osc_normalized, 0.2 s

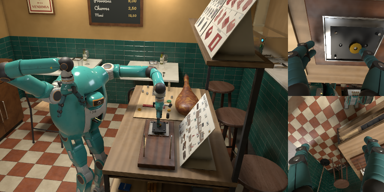R 302 -321 1193, 0 0 -100, 0 100 0, 126, tips 0 -75 146, 12 74 147, -12 74 147. L 524 188 955, 0 -1 -100, 48 -88 1, 105, tips 0 64 144, 12 -58 147, -12 -58 146. Base. Camera 1212 -988 1767, -51 75 -42, 82 57 1

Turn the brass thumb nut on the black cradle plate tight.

[0.000, 0.000, 0.000, 0.000, 0.000, 0.000, -1.00, 0.000, 0.000, 0.000, 0.000, 0.000, 0.000, 0.000, 0.000, 0.000, -0.098, 0.050, 0.002, 0.000, 0.000, 0.000, -0.53, 0.000, -0.015, 0.006, 0.000, 0.000, 0.000, 0.000, 0.000, 0.000, 0.000, 0.000, 0.000]
